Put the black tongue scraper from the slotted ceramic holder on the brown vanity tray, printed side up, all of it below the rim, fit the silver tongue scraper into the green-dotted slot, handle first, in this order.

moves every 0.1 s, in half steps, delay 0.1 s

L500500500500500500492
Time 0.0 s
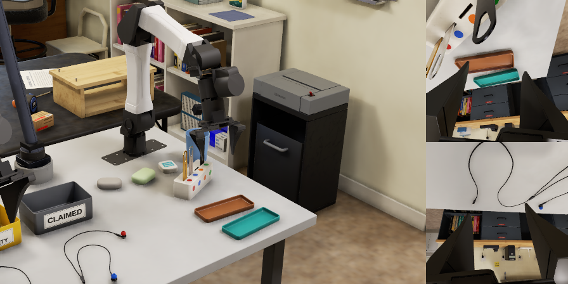C524 R402692564539585465550513586075 L514695664517592464595495531075

L496484500498490498500
L492458502494472494489
L478442518490454492500
L461438541486442492489
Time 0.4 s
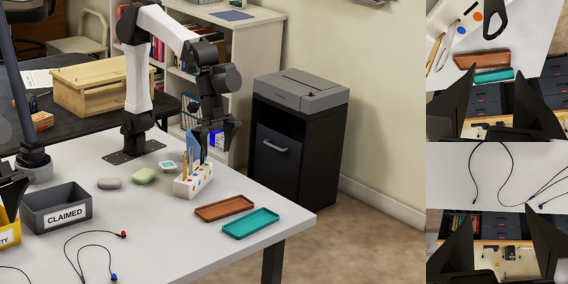C524 R402692564539585465550513586075 L512690665525591465588494547057

L449452557484438494500
L443468565482436496490
L451484557480436494500
L465498545476440495496
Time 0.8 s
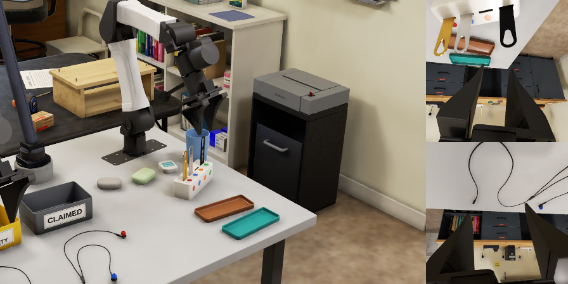C524 R402692564539585465550513586075 L503681676544584468560500580036

L481510528478452494500
L492516514482464494500
L498514506490476496500
hold
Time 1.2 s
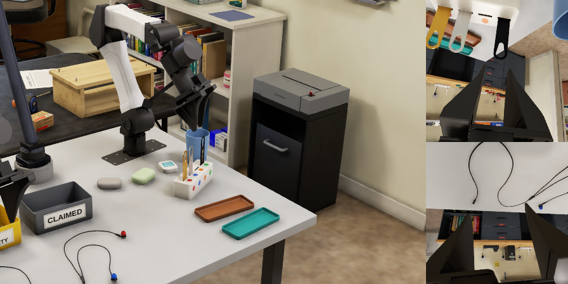C524 R402692564539585465550513586075 L501683679554579471537509592032

hold
L504506500
L514520500500498502500
L522536500502496504500
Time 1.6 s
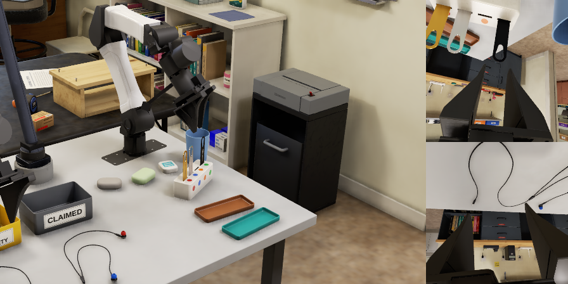C524 R402692564539585465550513586075 L502684679554579471536510593032

L520542500
L512542498
L506538498
L504534500
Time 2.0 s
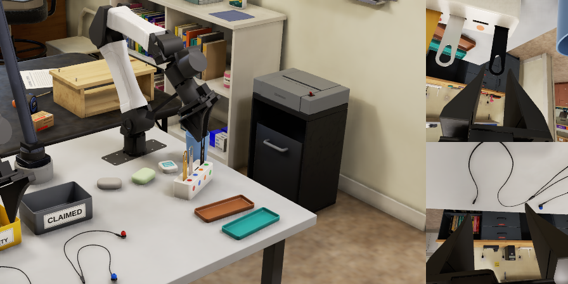C524 R402692564539585465550513586075 L505691679554579473534509594032

L500524500
L500514500
hold
L500506500500502502497
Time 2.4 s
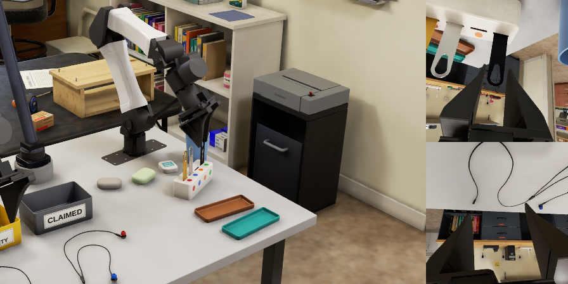C524 R402692564539585465550513586075 L505693679554579473534509594032

L498506500500500502496
hold
L500506502502500502497
hold
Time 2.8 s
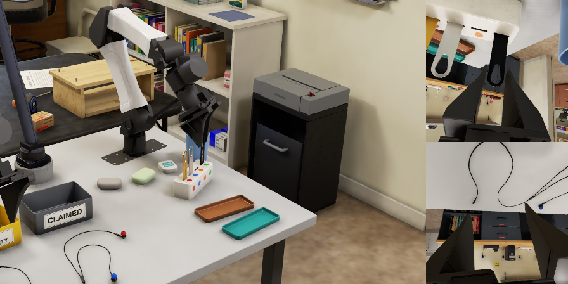C524 R402692564539585465550513586075 L505694679554580473534510594025

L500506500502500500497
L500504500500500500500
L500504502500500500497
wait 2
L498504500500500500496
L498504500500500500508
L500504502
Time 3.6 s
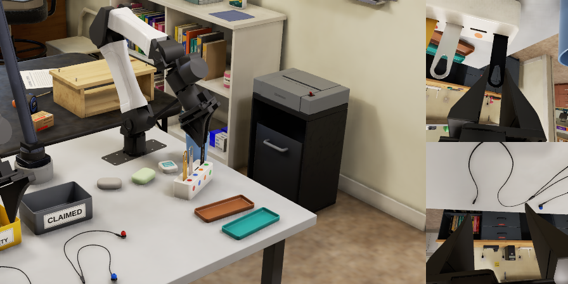C524 R402692564539585465550513586075 L505694679554580473534509594022

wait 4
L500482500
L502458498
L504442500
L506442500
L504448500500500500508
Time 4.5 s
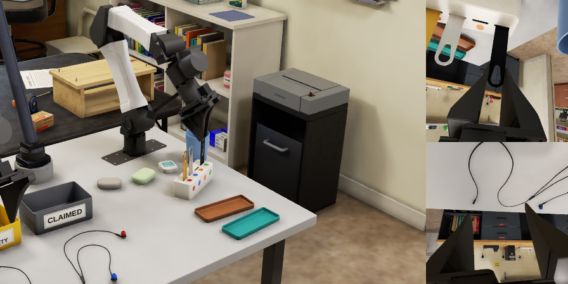C524 R402692564539585465550513586075 L505687679554580473534509594022

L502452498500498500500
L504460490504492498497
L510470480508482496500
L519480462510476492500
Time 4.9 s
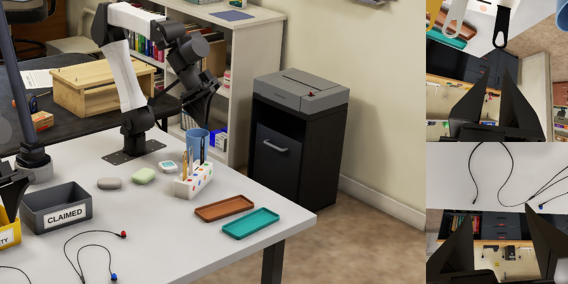C524 R402692564539585465550513586075 L506679678555580476530507595017

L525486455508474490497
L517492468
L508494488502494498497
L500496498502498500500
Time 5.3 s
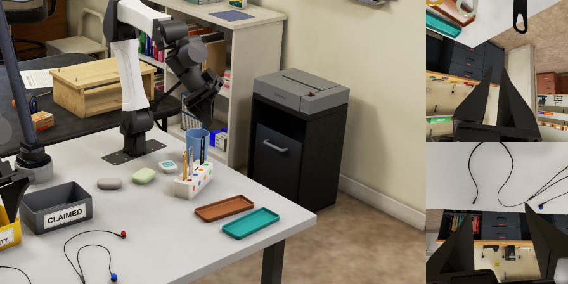C524 R402692564539585465550513586075 L509677671561578487517502598011

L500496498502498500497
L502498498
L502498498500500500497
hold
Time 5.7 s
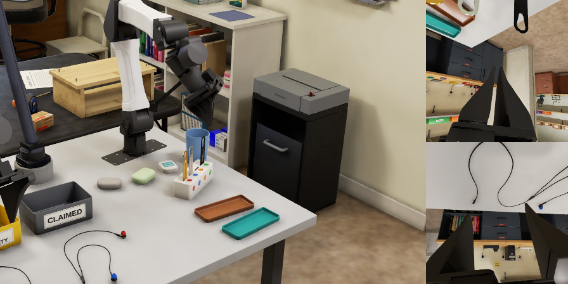C524 R402692564539585465550513586075 L509677671561578488517502599000

hold
L492506510496508502515
L484514520494514504527
L469526535492520506500
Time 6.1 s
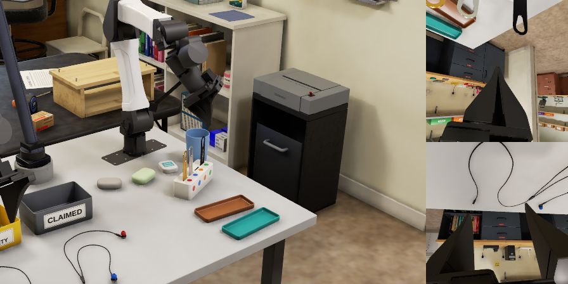C524 R402692564539585465550513586075 L508678673559579484521504598023

L459530539490522506509
L465526535492520504500
L480516518494516500500
L494508508
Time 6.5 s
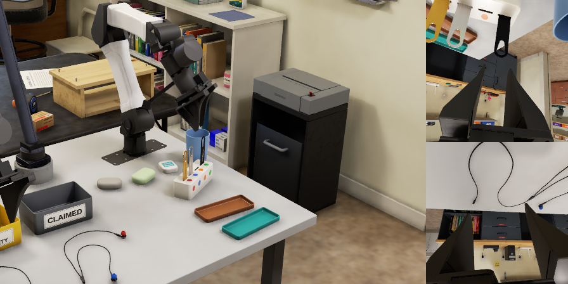C524 R402692564539585465550513586075 L501682679554580473533509594032

hold
L500502502498500500500
L500502500
L502506500
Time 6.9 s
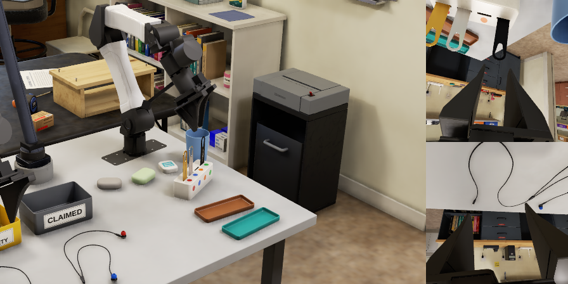C524 R402692564539585465550513586075 L501683680554579472534510593032

L510522498500502502500
L516538496
L514544498
L508540500
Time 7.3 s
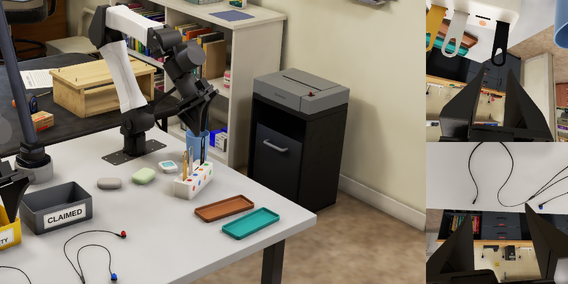C524 R402692564539585465550513586075 L503688679553580472535510593032

L504536500
L502532500
L502524500
hold
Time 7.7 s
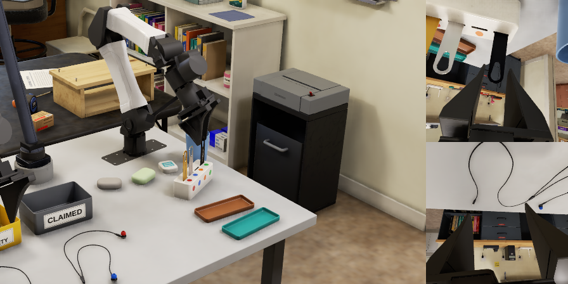C524 R402692564539585465550513586075 L504693679553580472535510593032

hold
L500506500502502500497
L500506500502502500496
hold
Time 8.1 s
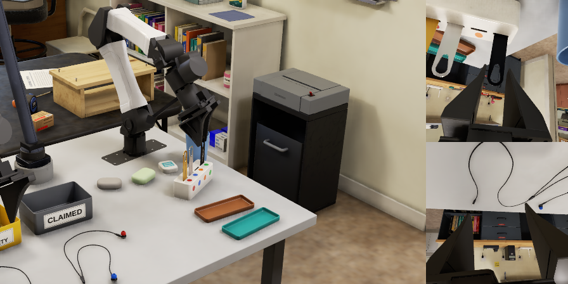C524 R402692564539585465550513586075 L504693679554579471535510593028

L500506502500500502497
hold
L500506500502500500497
L500506500502500500500
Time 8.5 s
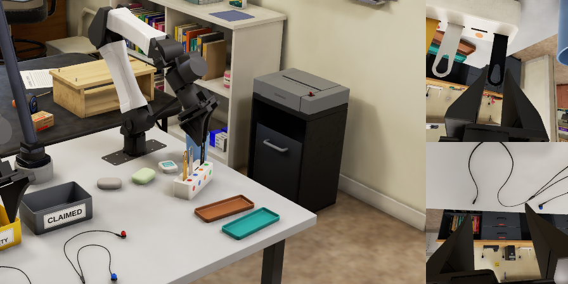C524 R402692564539585465550513586075 L504693679553580471535510593022

L500506502502500500497
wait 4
L500488500
L500468500500500500500
L502456500500498500500
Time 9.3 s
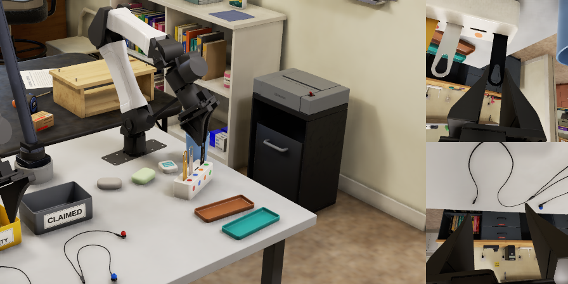C524 R402692564539585465550513586075 L504692679553580472535510593022

L504456500
L504458502
L504458500
L504458502
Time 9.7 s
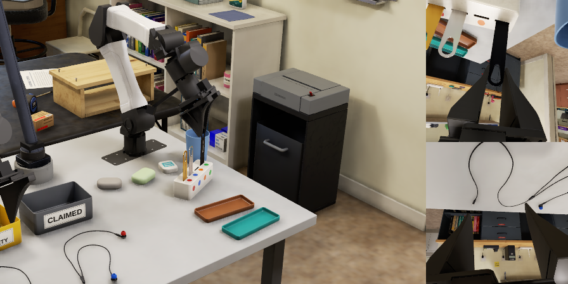C524 R402692564539585465550513586075 L504685680553580472535510593022

L504462502
L502474502
hold
hold
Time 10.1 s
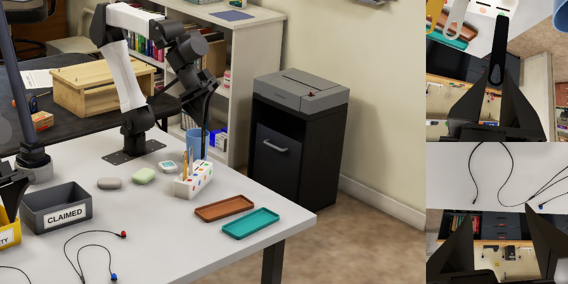C524 R402692564539585465550513586075 L504679680553580472534510593022

L504494500
L504494498500498500500
L506486488504490498500
L507480476508482496500
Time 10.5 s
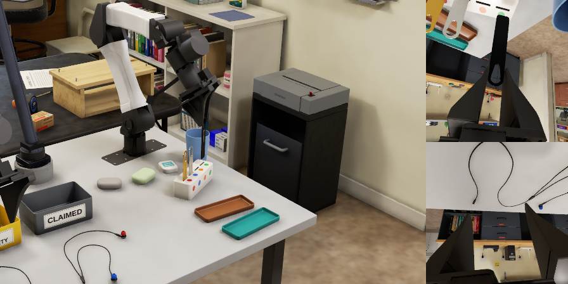C524 R402692564539585465550513586075 L505679679554580475532508594022

L519478454510476492500
L529484437510472488500
L542492421506470484500
L548502413504470480500
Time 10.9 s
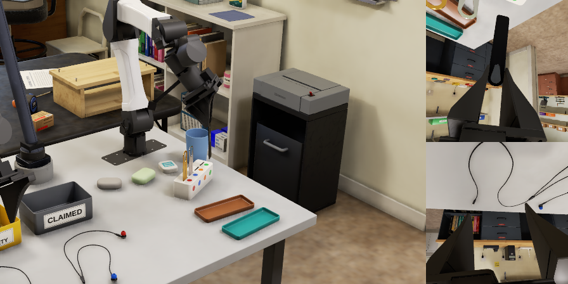C524 R402692564539585465550513586075 L510677668563577490515501599022

L548512411501470476500
L542520413499472474500
L536524423499474472500
L532528431497476472500
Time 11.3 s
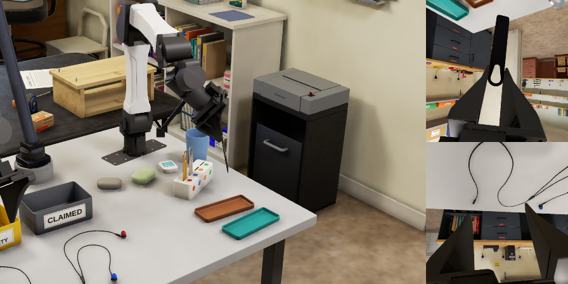C524 R402692564539585465550513586075 L518681652575566504495499600022

L527534441495478470500
L519540450495480468500
L507546464497482468500
L498552482499486470500
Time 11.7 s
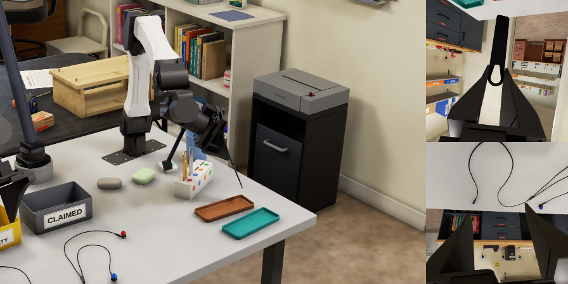C524 R402692564539585465550513586075 L522688643586550514482504598022

L492548496499490476500
L492538502500494482500
L496522502500496488500
hold
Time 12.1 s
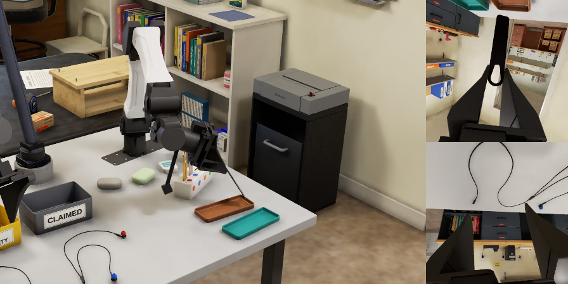C524 R402692564539585465550513586075 L520695642590540517478508597022

L500506502
hold
L500508502
L500520502
L498532500
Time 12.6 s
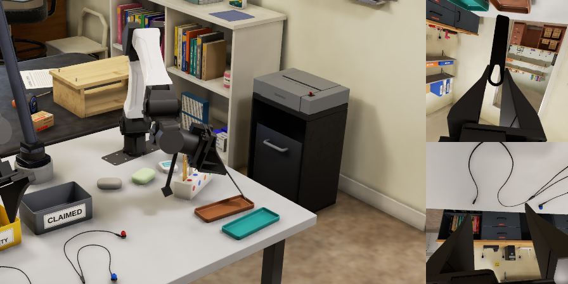C524 R402692564539585465550513586075 L520696642590539518477509597022

L496532492498498502500
L490528484496496508500
L482526480494490516500
L477530476493484524496
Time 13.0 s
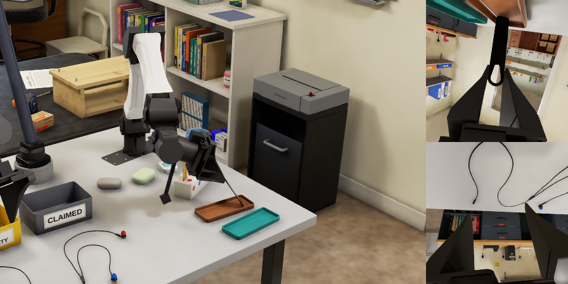C524 R402692564539585465550513586075 L518701640588544520474509596022

L478540480491480530509
L480546486491478532500
L482550486491478532500
L486550484491478530500
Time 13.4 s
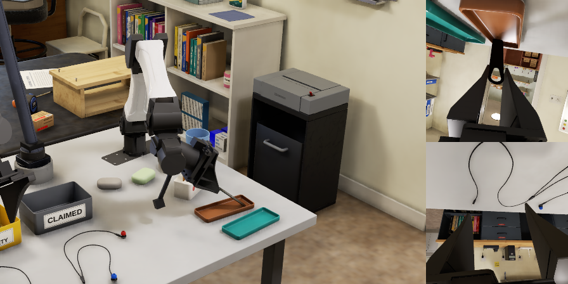C524 R402692564539585465550513586075 L515708638574561528459508591022

L492546482491482526500
L496538482490486522500
L502534484490488518500
L504532486490490514500
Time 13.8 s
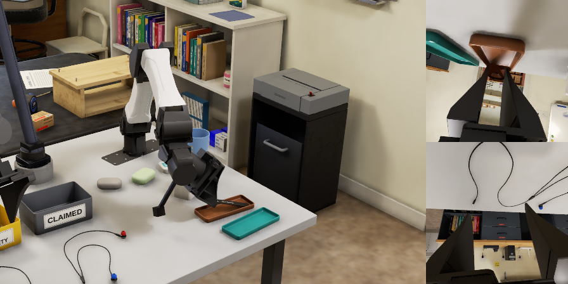C524 R402692564539585465550513586075 L514715635562573531449507586022

L504530488492490512500
L504526490492492512500
L504518492494494508500
hold
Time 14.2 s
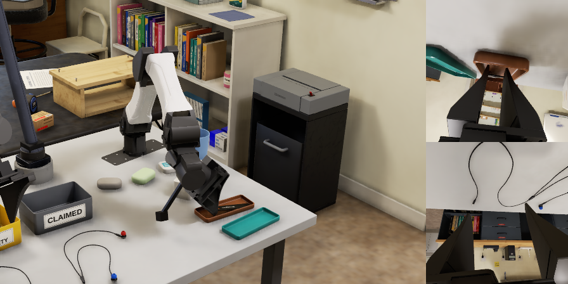C524 R402692564539585465550513586075 L514719633555578530445507583022

hold
L502510498500498502510
L502510498500498502507
hold
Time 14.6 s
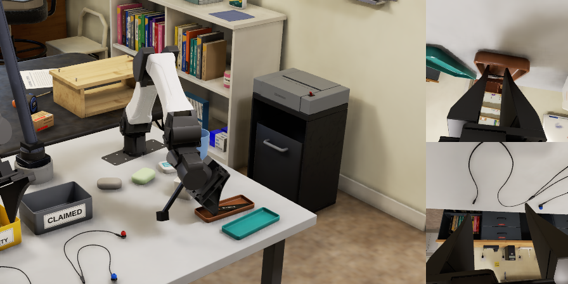C524 R402692564539585465550513586075 L514719633555578530445507583029

hold
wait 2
L502468502498506508500
L502426506496514514500
L492390514494522516500
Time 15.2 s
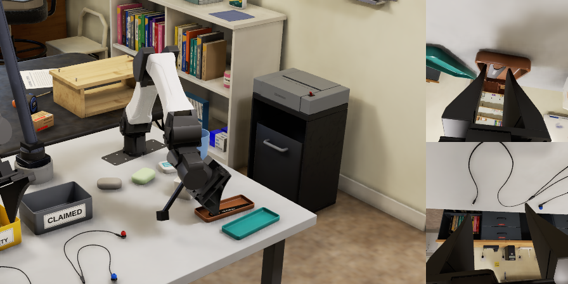C524 R402692564539585465550513586075 L514716634553579530447504585029

L480378522492528516500
L467388539494530518500
L459408553496532518500
L455430563498534518500
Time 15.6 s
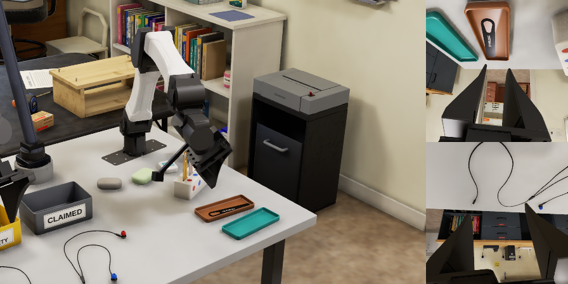C524 R402692564539585465550513586075 L510696639548586518463501593029

L455442567498534516500
L458448569498534514500
L460456569496534512500
L461464565494536510500
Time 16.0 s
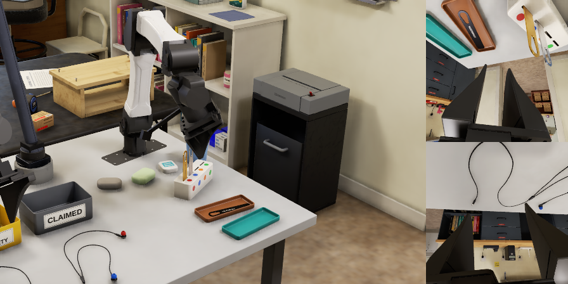C524 R402692564539585465550513586075 L502685651542590506486500599029

L465474557492536506500
L471486547490536504500
L477498541492536504500
L487512530492536502500
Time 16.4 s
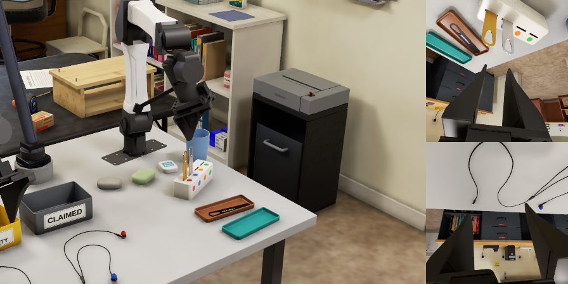C524 R402692564539585465550513586075 L496680662538592492510505599029

L494522518492532500500
L502524508492526498500
L504520500494520498500
L504512498
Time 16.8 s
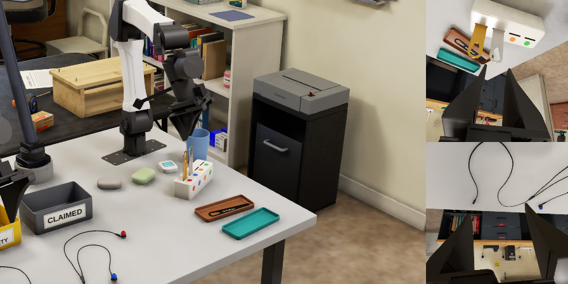C524 R402692564539585465550513586075 L495684665535592481530509595029

hold
hold
hold
L504518500502502500500
L510534498504502500500
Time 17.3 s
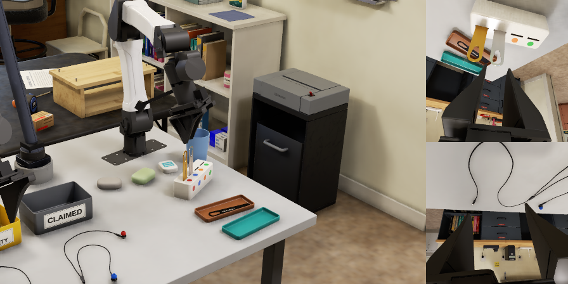C524 R402692564539585465550513586075 L495685665535591479533509594029

L514540498504500500500
L514538498
L510534500
L508528500502502502500
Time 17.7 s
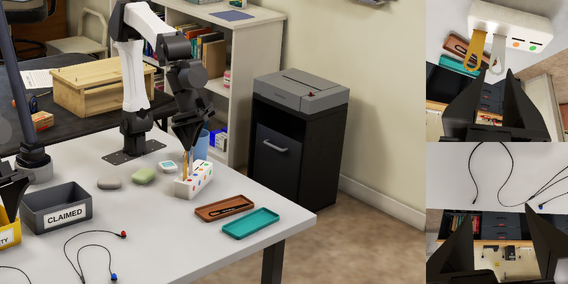C524 R402692564539585465550513586075 L497691664535591480533508594029

L504518500
L502512500500500502500
hold
L500508502500500502494
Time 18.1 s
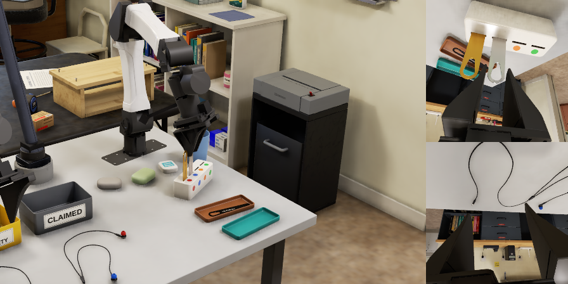C524 R402692564539585465550513586075 L498694664535592480533508594029

L500506500
L500506500502500500494
hold
hold
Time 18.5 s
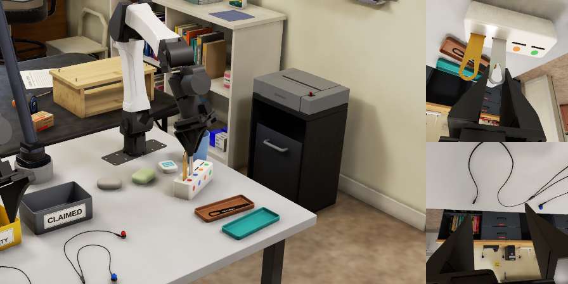C524 R402692564539585465550513586075 L498694664535592480533508594021

hold
L504488498500500502494
L506472496
L506460494500500502500
L506460496
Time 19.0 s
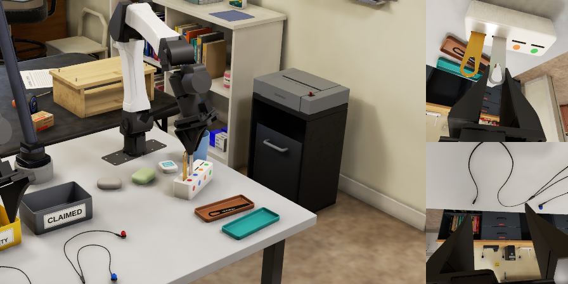C524 R402692564539585465550513586075 L498691663534592480533508594021

L504462498
L504462498500500502500
L502462496
L500468496
